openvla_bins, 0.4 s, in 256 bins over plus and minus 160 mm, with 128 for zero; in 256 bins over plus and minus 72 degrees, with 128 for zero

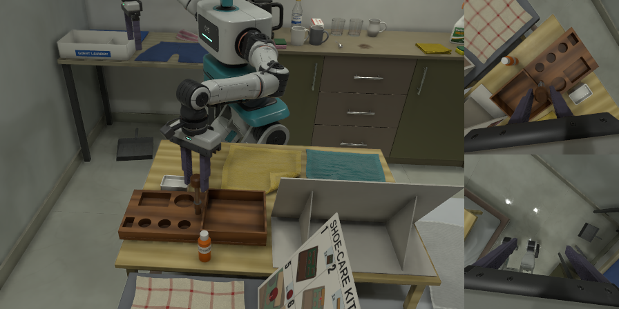R -402 -465 1649, -2 83 56, -42 -52 75, 128. L -95 75 1068, -2 83 56, -83 -33 45, 43. Base. Camera 809, 2 -83 -56

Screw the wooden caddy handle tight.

128 128 128 128 128 128 255 128 128 128 129 102 110 58 128 128 128
